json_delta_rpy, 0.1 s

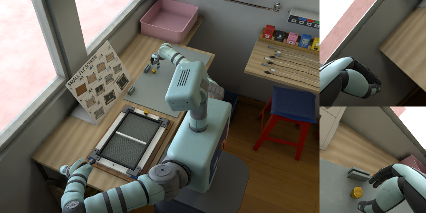R 510 -654 81, 0 1 -100, 85 -53 -1, 41, tips 13 13 104, 18 66 106, 4 66 105. L 518 249 127, 9 0 -100, -100 1 -9, 0, tips 12 -35 104, 18 -42 105, 4 -41 105. Base. Camera -140 699 1384, 28 -60 -75, -91 -42 0

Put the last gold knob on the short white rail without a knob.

{"right": {"position": {"x": 0.6, "y": -2.0, "z": -3.4}, "rotation": {"roll": 0.0, "pitch": -0.1, "yaw": 0.2}}}
